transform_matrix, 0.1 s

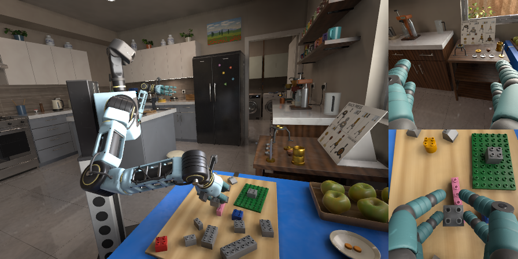R 374 -473 76, 44 49 -75, 73 -68 -1, 16, tips 19 -17 131, 19 15 130, -19 22 132, -19 -22 132. L 376 422 424, 91 -38 -19, -40 -90 -14, 112, tips 19 66 131, 19 -66 131, -19 -66 131, -19 66 131. Base. Camera 180 -997 439, 23 95 -23, 97 -25 -6
right matrix: 0.516 0.733 0.443 0.374 0.547 -0.680 0.488 -0.473 0.659 -0.009 -0.752 0.076; gripper: 0.016; thumb: 0.019 -0.017 0.131; index: 0.019 0.015 0.130; middle: -0.019 0.022 0.132; ring: -0.019 -0.022 0.132
left matrix: 0.120 -0.404 0.907 0.376 -0.200 -0.905 -0.377 0.422 0.973 -0.136 -0.189 0.424; gripper: 0.112; thumb: 0.019 0.066 0.131; index: 0.019 -0.066 0.131; middle: -0.019 -0.066 0.131; ring: -0.019 0.066 0.131
base: 0.000 0.000 0.000

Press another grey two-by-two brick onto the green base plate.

right matrix: 0.533 0.709 0.462 0.442 0.536 -0.705 0.463 -0.478 0.655 0.001 -0.756 0.077; gripper: 0.020; thumb: 0.019 -0.018 0.131; index: 0.019 0.018 0.131; middle: -0.019 0.016 0.131; ring: -0.019 -0.014 0.131
left matrix: 0.119 -0.404 0.907 0.376 -0.199 -0.905 -0.377 0.422 0.973 -0.136 -0.188 0.424
